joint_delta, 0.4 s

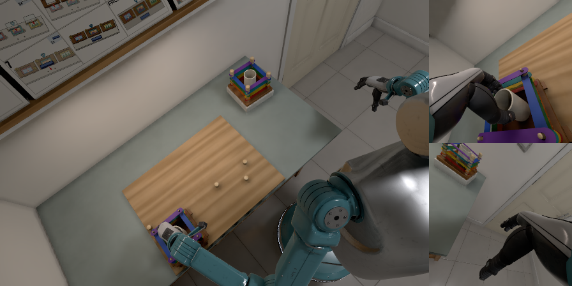R joints 13 17 -8 136 11 -103 18, 414 -228 169, 0 0 -100, 100 0 0, 96, tips 15 -12 123, 21 106 124, 4 106 125. L joints -37 29 66 106 50 -64 3, 177 669 115, 2 2 -100, -73 -68 -3, 49, tips 16 -11 124, 22 -76 125, 4 -76 126. Torso joints 340. Base. Camera -4 452 1070, 45 -4 -89, -31 -94 -12

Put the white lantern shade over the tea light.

L500500500501500500501505t500502500i500497500m500497500
